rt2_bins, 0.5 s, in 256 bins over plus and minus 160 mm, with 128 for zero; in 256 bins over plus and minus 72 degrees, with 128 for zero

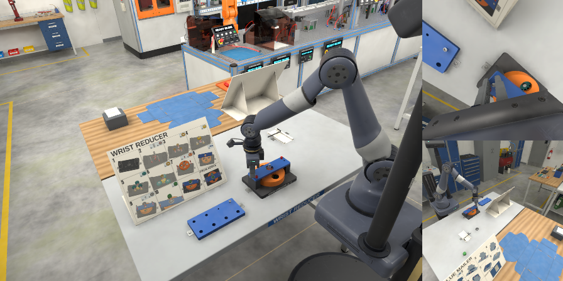R 393 280 83, 0 -1 -100, 85 -53 1, 14. Base. Camera -298 797 834, 74 -37 -56, -49 -87 -8

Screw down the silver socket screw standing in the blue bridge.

0 130 124 128 128 127 40 255 128 128 128
